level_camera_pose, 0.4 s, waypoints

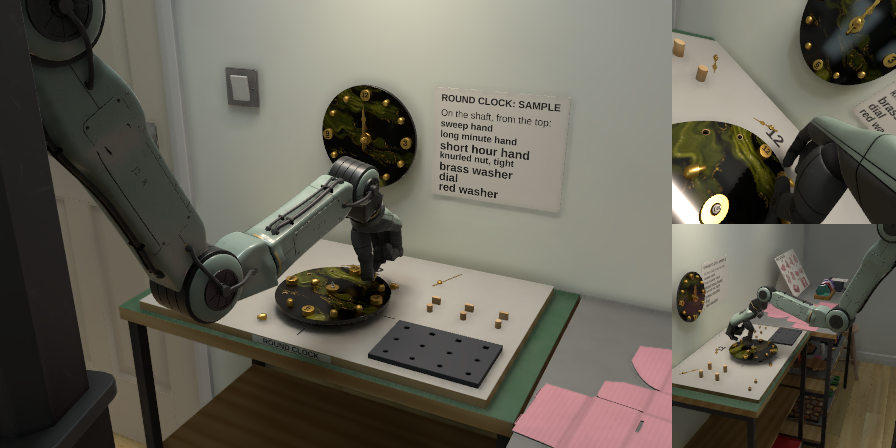R 61 615 1250, 9 100 -3, 33 0 94, 7, tips 22 38 129, 24 75 131, 8 52 89, -13 48 80. Base. Camera 1517, -1 38 93, 100 2 0
R515654563509600497533500594007t500500500i500500500m500500500r500500500 B500500500

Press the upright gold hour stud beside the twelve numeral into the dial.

R515654563501600500510500600007m500500499r500500499
